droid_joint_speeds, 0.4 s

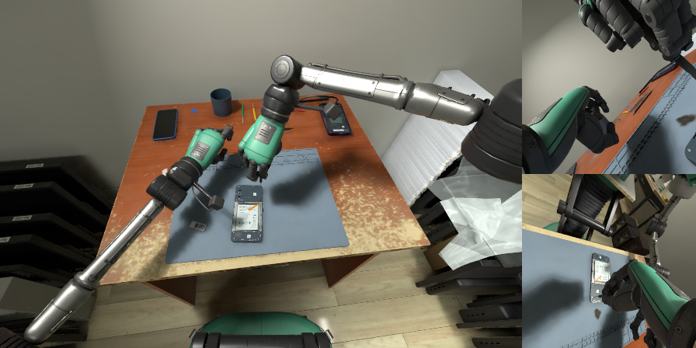R joints 91 22 -93 77 119 -83 -103, 463 -5 848, 9 6 -99, -88 48 -5, 0, tips 13 38 125, 21 48 122, 4 54 123, -9 33 67, -19 34 62. L joints 13 29 -27 104 -3 -8 23, 582 95 824, 73 -26 -63, -52 38 -76, 10, tips 17 -29 107, 18 -65 108, 6 -43 74, -10 -40 66, -21 -40 60. Torso joints 218. Base. Head 0 44. Camera 148 0 1259, 60 0 -80, 0 -100 0

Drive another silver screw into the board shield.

[0.00, 0.03, 0.01, 0.05, -0.01, 0.05, 0.09, 1.00, 0.000, 0.000, 0.000, 0.000, 0.000, 0.000, 0.000, 0.000, 0.000, 0.000, 0.000, 0.000, 0.000, 0.000, 0.000, 0.00, 0.00, 0.00, 0.00, 0.00, 0.00, 0.00, 0.89, 0.000, 0.000, 0.000, 0.000, 0.000, 0.000, 0.000, 0.000, 0.000, 0.000, 0.000, 0.000, 0.000, 0.000, 0.000, 0.000, 0.000, 0.000, 0.000, 0.00, 0.00]
